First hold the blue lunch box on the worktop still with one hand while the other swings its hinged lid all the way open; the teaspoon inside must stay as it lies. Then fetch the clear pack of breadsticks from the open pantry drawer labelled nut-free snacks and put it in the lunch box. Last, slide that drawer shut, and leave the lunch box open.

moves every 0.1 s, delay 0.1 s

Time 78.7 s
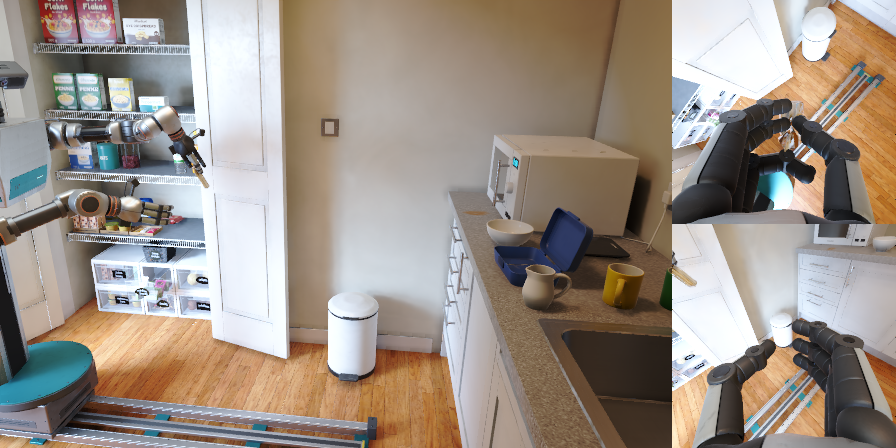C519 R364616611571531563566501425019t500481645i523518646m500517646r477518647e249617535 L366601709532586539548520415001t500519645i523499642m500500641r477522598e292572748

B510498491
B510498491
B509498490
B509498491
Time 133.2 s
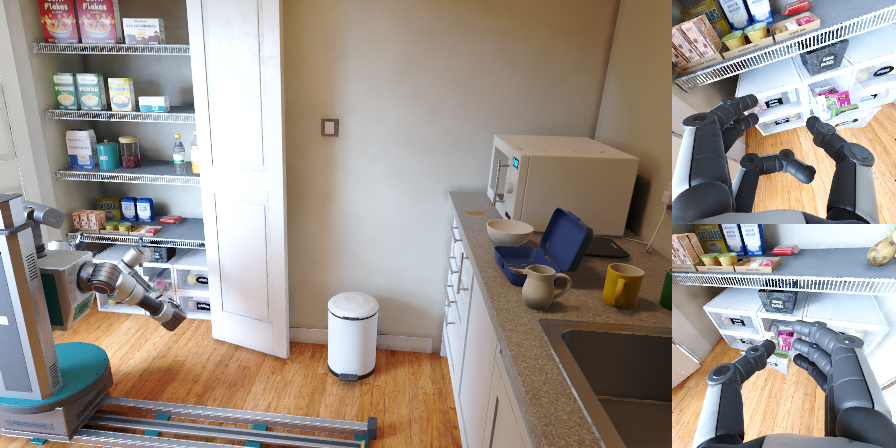C519 R258739816485533593599500516019t500481645i523518646m500517646r477518647e317778727 L182739824515540590591531471055t500535645i523462646m500463646r477522598e092738768

R500520500e500520501 L500520500e500520500
R500521500e500521500 L500521500e500521500
R500521500e500521500 L500521500e500521500
R500520500e500520501 L500520500e500520500
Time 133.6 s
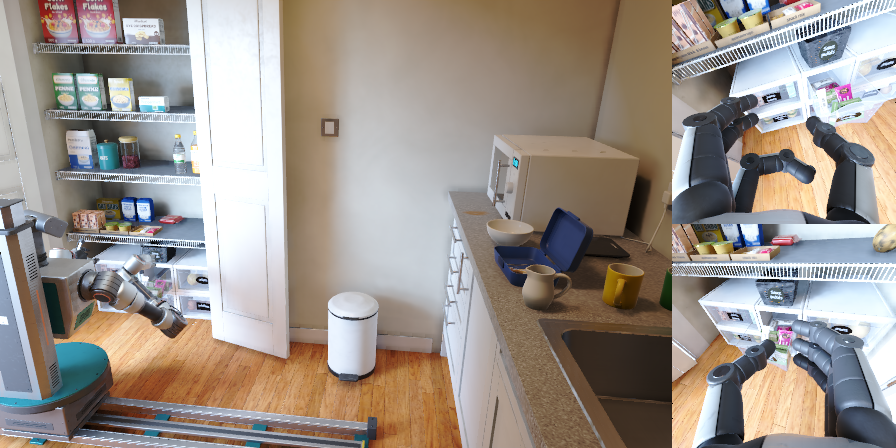C519 R258748816485533593599500516019t500481645i523518646m500517646r477518647e317787727 L182748824515540590591531471055t500535645i523462646m500463646r477522598e092748768

R500520500e500520500 L500520500e500520500
R500520500e500520500 L500520500e500520500
R500518500e500519502 L500518500e500519501
R500514500e500517505 L500514500e501516502
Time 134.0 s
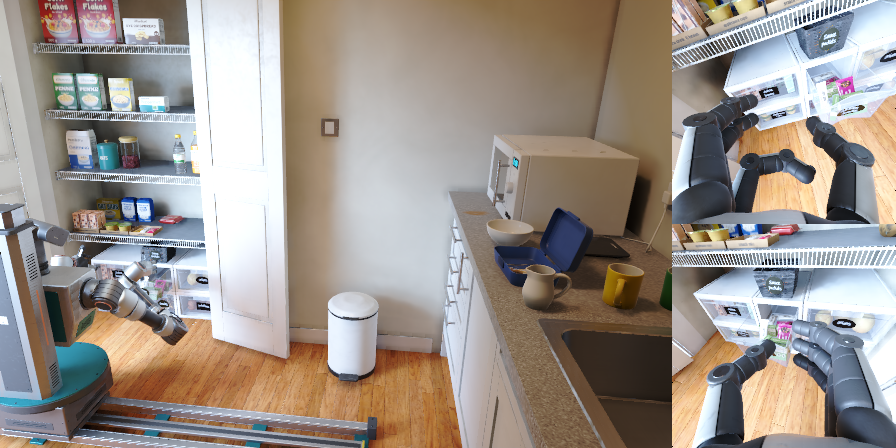C519 R258757816485533593599500516019t500481645i523518646m500517646r477518647e317796728 L182757824515540590591531471055t500535645i523462646m500463646r477522598e092757769

R500509500e499511504 L500509500e501511502
hold
hold
hold
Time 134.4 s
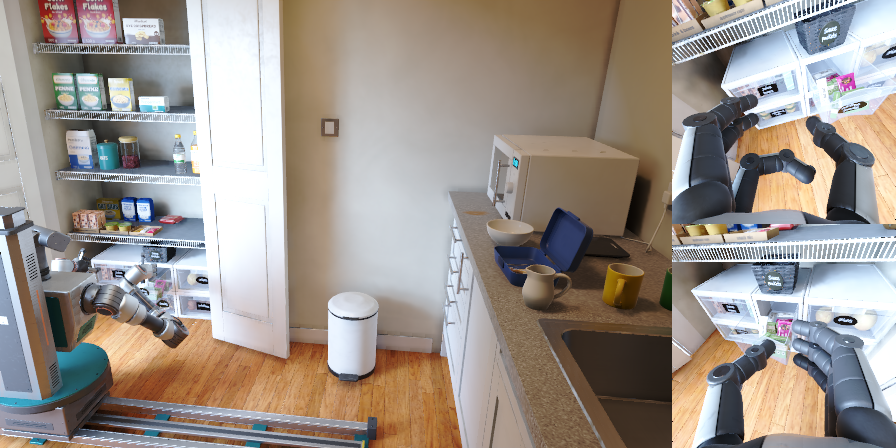C519 R258760816485533593599500516019t500481645i523518646m500517646r477518647e317801729 L182760824515540590591531471055t500535645i523462646m500463646r477522598e092761769

hold
hold
R494511501 L509506519
R488520503 L517512538501500500500e517504509
R486524504 L520514544e520503511
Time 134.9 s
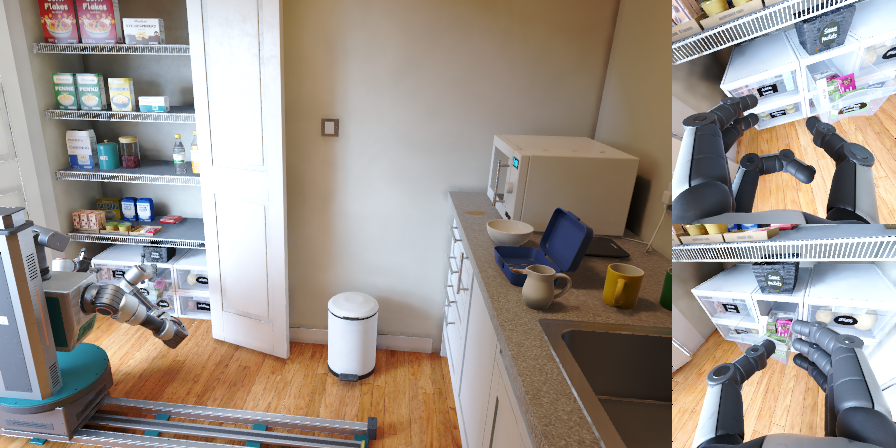C519 R257762817485533593599499516019t500481645i523518646m500517646r477518647e316802728 L184761827515540590591531471055t500535645i523462646m500463646r477522598e094762770

R487523503 L520512544502500499500e521503511
R487523503 L521514545e522505510
R487523503500501500500 L521514544e525504510
R486523502 L520513544502501500500e526503510
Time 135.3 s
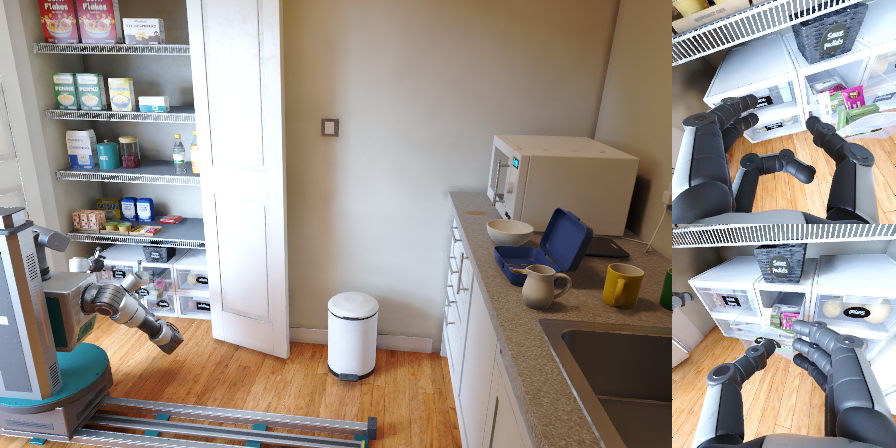C519 R251772818485533593599499516019t500481645i523518646m500517646r477518647e311807724 L193767847515538591591531472055t500535645i523462646m500463646r477522598e103763775

R486524502 L520513544e527502510
R487523503 L520513544501500499500e530502510
R487522503 L520512543501500499500e532501509
R487523503 L515511539e528500507
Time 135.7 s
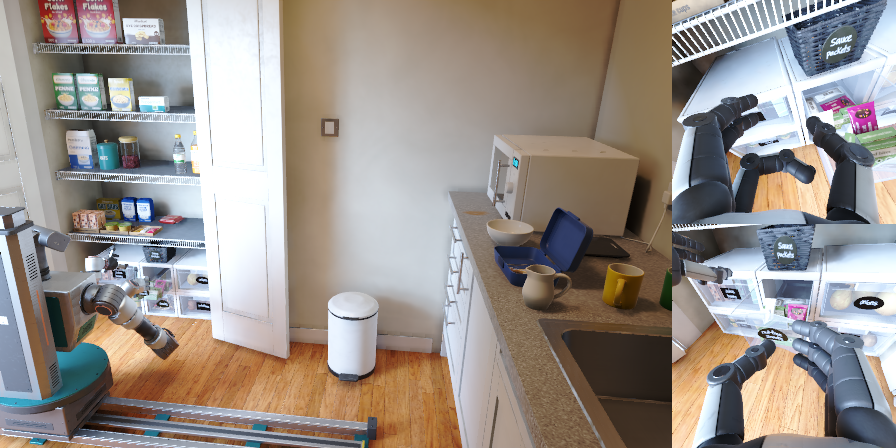C519 R245782819486533593599499515019t500481645i523518646m500517646r477518647e306811721 L202773867515537592591531472055t500535645i523462646m500463646r477522598e116764780

R487523503 L510508535501500500500e524498506
R487523503 L506507532e521498505
R487523503500501501500 L504506529e518497504
R486523503 L503504527e518496504
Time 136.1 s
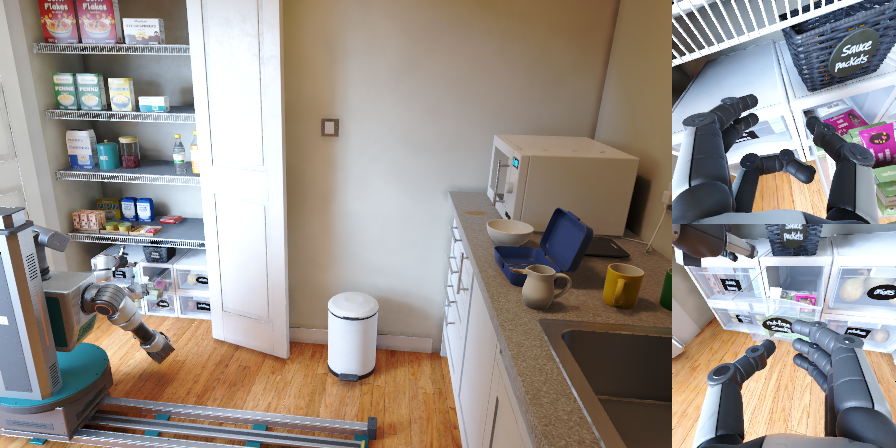C519 R239793821486533593599499515019t500481645i523518646m500517646r477518647e302815718 L207777883515536592591531473055t500535645i523462646m500463646r477522598e127763782

R486523503500500500500 L503503526e519496503
R487523503 L503502522e517496502
R488522503 L502502519e515497501
R490519506 L502501517e515497501
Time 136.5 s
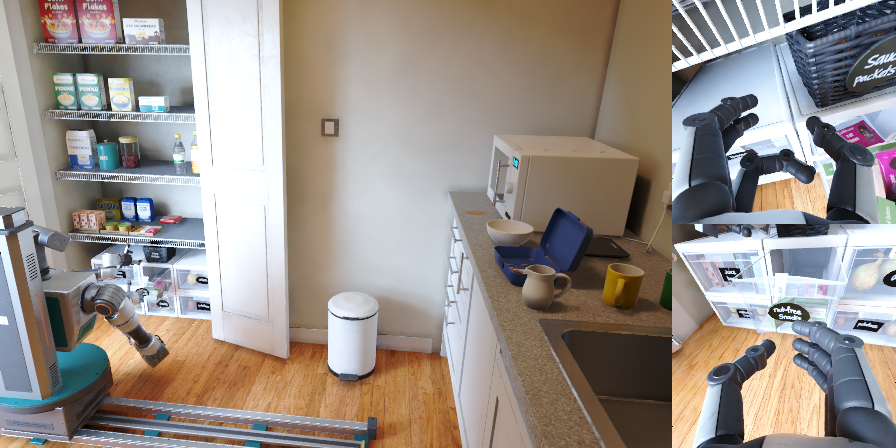C519 R233803822487533594599500514019t500481645i523518646m500517646r477518647e296817715 L208778894516536592591531472055t500535645i523462646m500463646r477522598e136762784

R493514509 L502501516e515496501
R497508512 L501503513
R500503513 L501505510
R502500514 L501506506
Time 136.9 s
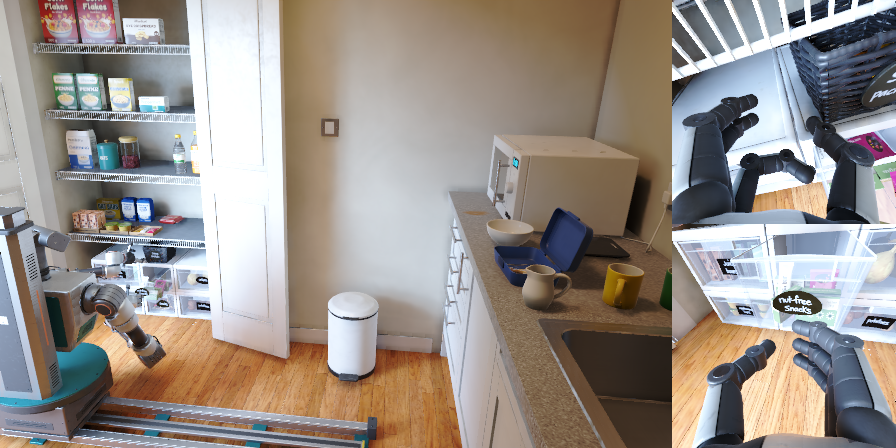C519 R230809826487533594599500514019t500481645i523518646m500517646r477518647e293818715 L209779901516536592591531473055t500535645i523462646m500463646r477522598e142760785

R502499514e500495510 L501507502
R501499513e500495510 L500508500
R502500512e499496509 L499508500t500501499
R501501508e499498505 L499508500500500500500t500502499
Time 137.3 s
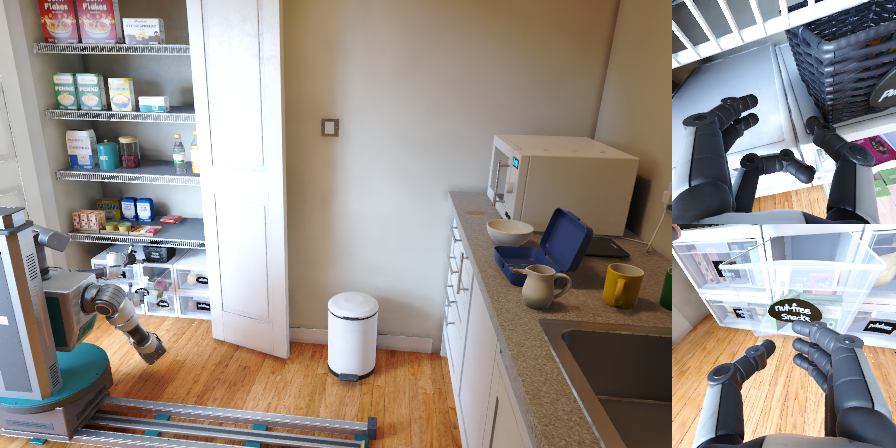C519 R230809832486532594599500514019t500481645i523518646m500517646r477518647e292816719 L209781902516536592591531472054t500535645i523462646m500463646r477522598e145761784

Re500500502 Lt500505499
Lt500507500
Lt500510501
R500501501 Lt500511501
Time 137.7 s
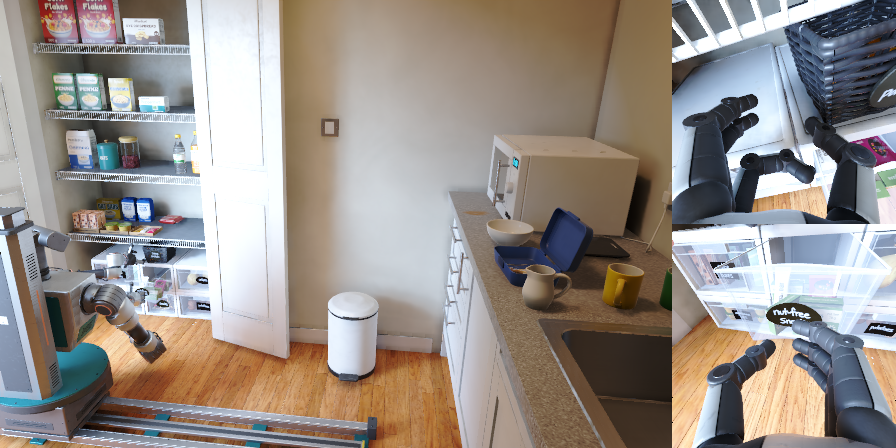C519 R230809834486533594599500514019t500481645i523518646m500517646r477518647e292816721 L209781902516535592591530473054t500534644i523462646m500463646r477522598e145762784

R501501507 Lt500512502
R502501513 Lt500512502
R502501515 Lt500511503
R502502514
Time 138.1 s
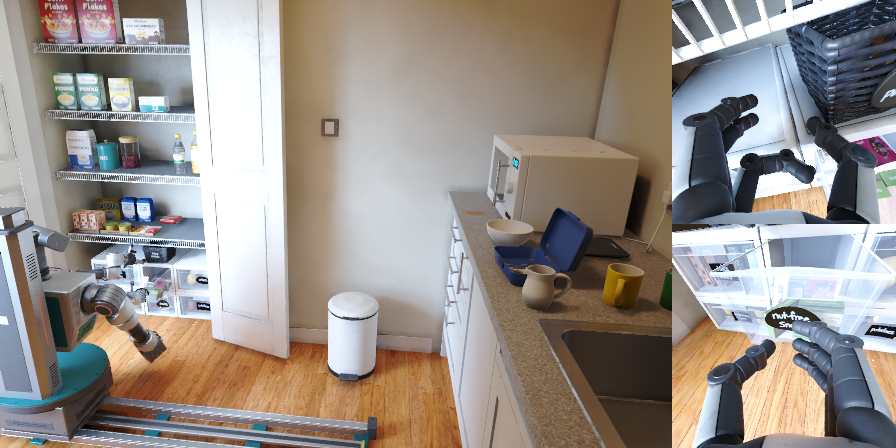C519 R231809837486532594599500515019t500481645i523518646m500517646r477518647e291815722 L209781902516535592592530473056t500536645i523462646m500463646r477522598e145762784

R502502512e500496508 Lt500509502
R501501509e501496507 Lt500507501
R501501507e500497505 Lt500506499
R501501507e499498504 Lt500506498
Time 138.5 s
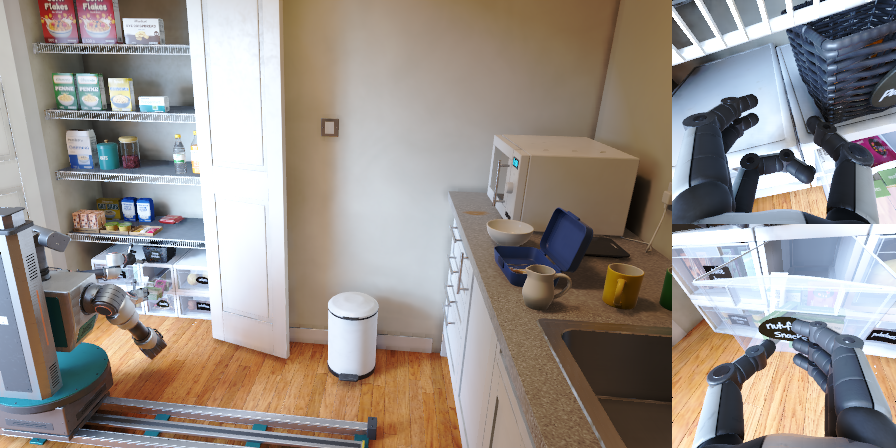C519 R232809842486532594599500514019t500481645i523518646m500517646r477518647e291814726 L209781902516535592592530473056t500536646i523462646m500463646r477522598e144762784

R501501508e498497506 Lt500505497
R501501512e498496508 Lt500506497
R501501516i500503502e497495511
R501501519e496493513 Lt500507500
